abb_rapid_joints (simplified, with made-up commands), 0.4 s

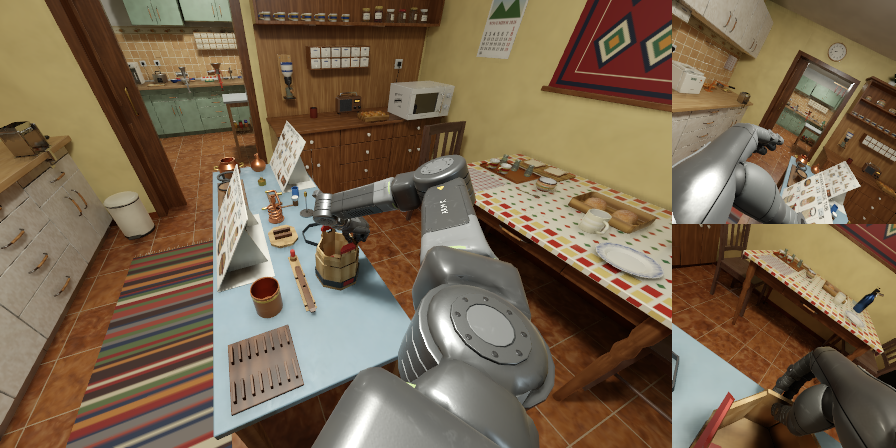R joints 94 74 -123 85 58 -85 140, 369 -634 131, 9 -12 -99, -45 -89 6, 3, tips 15 37 124, 23 55 126, 6 55 125, -10 43 56, -22 42 51. L joints 50 13 -17 118 42 -70 75, 498 12 527, 22 -93 -28, -96 -14 -26, 96, tips 15 12 123, 21 -106 124, 4 -106 125, -13 -107 122, -28 -104 102. Torso joints 382. Base. Head -55 37. Camera 43 -74 688, 46 -65 -60, -81 -58 0
T_ROB_R: MoveAbsJ [94.2,73.9,-122.7,84.7,57.9,-84.5,139.7], v10, fine, tool0;
T_ROB_R: g_MoveTo 3.4;
T_ROB_R: Set_thumb [14.8,36.7,124.3];
T_ROB_R: Set_index [23.5,54.7,125.7];
T_ROB_R: Set_middle [5.9,55.5,125.2];
T_ROB_R: Set_ring [-10.0,43.2,55.6];
T_ROB_R: Set_little [-21.6,41.5,51.1];
T_ROB_L: MoveAbsJ [50.2,13.0,-16.6,118.3,41.9,-70.1,74.7], v10, fine, tool0;
T_ROB_L: g_MoveTo 96.0;
T_ROB_L: Set_thumb [15.0,12.0,123.1];
T_ROB_L: Set_index [21.1,-105.6,124.2];
T_ROB_L: Set_middle [4.0,-106.2,125.3];
T_ROB_L: Set_ring [-12.6,-106.9,121.5];
T_ROB_L: Set_little [-28.1,-104.4,102.2];
Set_torso [381.6];
Set_base [0.0,0.0,0.0];
Set_head [-54.5,37.0];

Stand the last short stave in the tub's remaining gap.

T_ROB_R: MoveAbsJ [93.7,73.7,-122.7,84.5,57.8,-84.0,140.0], v10, fine, tool0;
T_ROB_R: g_MoveTo 0.5;
T_ROB_R: Set_thumb [16.1,49.3,119.9];
T_ROB_R: Set_index [22.4,48.7,123.6];
T_ROB_R: Set_middle [5.8,49.5,122.2];
T_ROB_R: Set_ring [-10.2,43.5,55.3];
T_ROB_R: Set_little [-21.2,41.5,51.1];
T_ROB_L: Set_ring [-12.6,-102.9,122.0];
Set_base [0.1,-0.2,0.0];
Set_head [-54.6,37.1];
